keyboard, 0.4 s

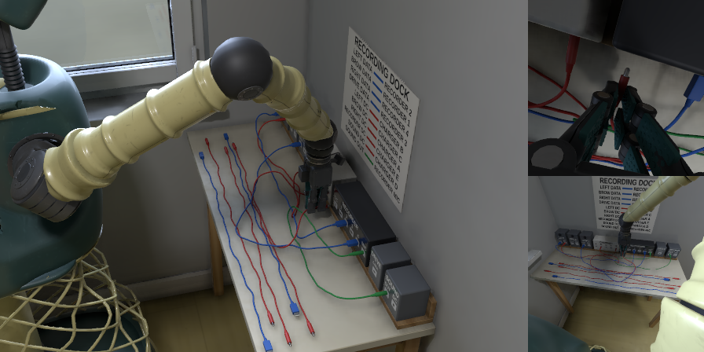R 140 1081 1363, -1 100 0, 26 0 -97, 8. Base. Camera 1904, 0 59 81, 100 0 0

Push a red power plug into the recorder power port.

> d3 f1 x8
